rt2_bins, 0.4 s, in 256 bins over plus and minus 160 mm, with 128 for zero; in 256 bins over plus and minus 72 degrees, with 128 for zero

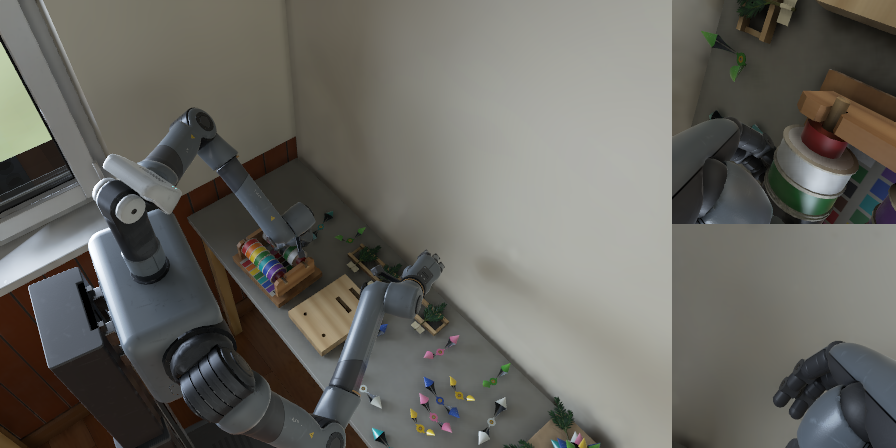R 644 -21 240, 18 51 -84, 95 14 29, 43, tips 16 17 124, 26 76 125, 6 76 124, -15 77 121. L 425 315 84, -52 41 -75, -85 -14 51, 52, tips 20 -13 123, 27 -80 125, 6 -82 125, -15 -75 121. Camera 68 -662 1479, 29 55 -78, 88 -48 -1

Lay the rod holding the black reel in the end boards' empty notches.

0 128 128 128 128 128 128 140 128 128 128 128 128 128 128 128 128 128 128 128 128 128 128 128 128 128 103 127 139 129 129 119 128 128 123 128 128 124 128
